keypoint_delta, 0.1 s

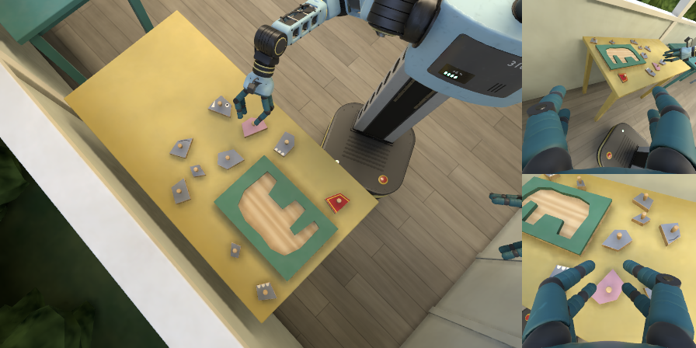R -39 870 381, -26 74 -62, -92 0 39, 36, tips 19 -26 130, 19 27 131, -19 27 131, -19 -26 131. L 555 729 42, -85 52 -5, -23 -30 92, 112, tips 19 66 131, 19 -66 131, -19 -66 131, -19 66 131. Base. Camera 976, -1 97 22, 100 1 0

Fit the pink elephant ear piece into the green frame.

R501511500504501497495501501t500499501i500501501m500501501r500499501 L500500500 B500500500
